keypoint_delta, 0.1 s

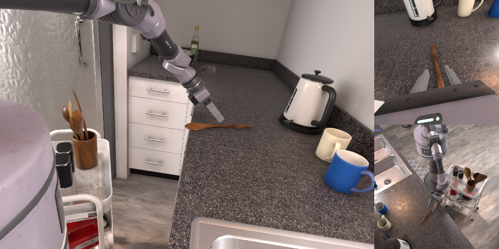R 160 352 814, 67 73 13, 20 0 -98, 46. Camera 1318, 5 44 89, 99 -12 0

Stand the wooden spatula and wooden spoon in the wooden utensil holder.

R500522499502498496501498506
